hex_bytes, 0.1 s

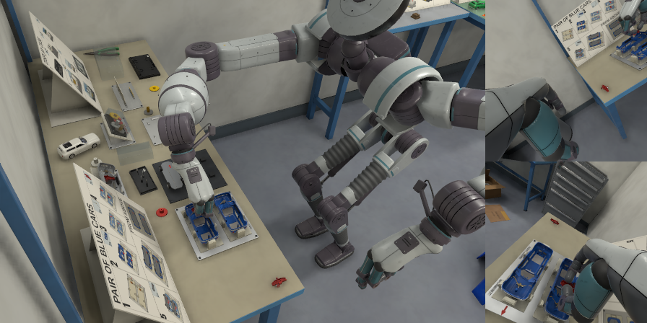R -73 920 742, -2 99 11, 41 11 -90, 0, tips 25 44 134, 27 71 136, 9 55 83. L 357 825 478, 0 100 0, 90 0 43, 40, tips 21 -16 153, 21 -99 155, 9 -54 92. Base. Camera 998, 4 70 71, 100 -5 0

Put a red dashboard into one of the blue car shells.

7FA80A847800800800FFF800800800800800800800800800800800800800800800A97800800800800800800800800800800800800
